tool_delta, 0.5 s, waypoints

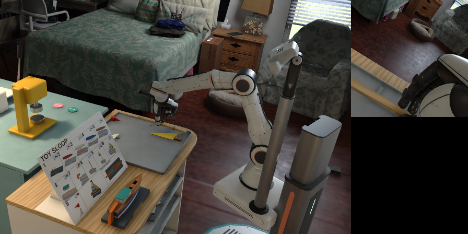R 1 999 1762, -7 100 3, 36 0 93, 7, tips 22 51 177, 34 79 178, 9 80 178, -15 61 79, -31 59 72. Base. Camera 1070, 4 48 88, 100 -9 0

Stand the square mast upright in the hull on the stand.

R467334409502550500493t500512496i499495498m499494497r500501500l501500500 B500500500
